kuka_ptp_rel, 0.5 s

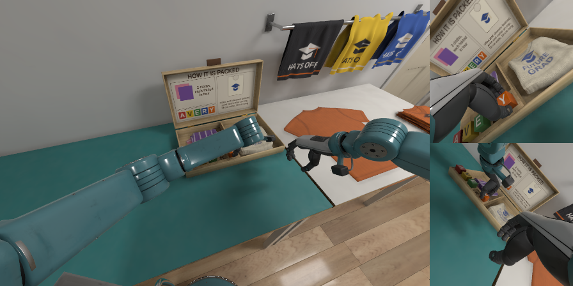R joints 84 58 -87 110 68 -48 19, 519 -201 898, 1 1 -100, 78 62 1, 37, tips 15 21 124, 21 73 125, 4 73 125. L joints 62 -2 -61 72 8 -97 82, 585 17 840, 0 0 -100, -88 -48 0, 27, tips 15 -26 124, 21 -68 125, 4 -69 125. Torso joints 272. Base. Head 10 47. Camera 161 13 1327, 68 12 -73, 17 -99 0

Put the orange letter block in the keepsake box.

R: GRIP(37.0)
L: GRIP(33.9)
L: SET_thumb({thumb_x -1.4, thumb_y 20.2, thumb_z 4.5})
L: SET_index({index_x 0.5, index_y -14.9, index_z 3.2})
L: SET_middle({middle_x -0.3, middle_y -9.7, middle_z 1.8})
